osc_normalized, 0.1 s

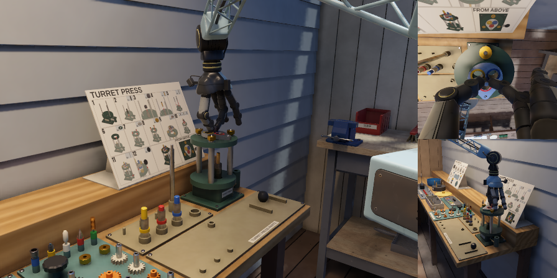R 916 21 248, 1 -8 -100, 37 -92 8, 6, tips 0 -17 174, 30 103 174, 0 11 175, -30 95 176. Camera -99 604 488, 85 -47 -24, -48 -88 2

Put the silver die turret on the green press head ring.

[0.001, 0.002, -0.007, 0.000, 0.000, 0.000, 1.00, 0.000, 0.000, 0.000, 0.000, 0.000, 0.000, 0.000, 0.000, 0.000, 0.000, 0.000, 0.000]
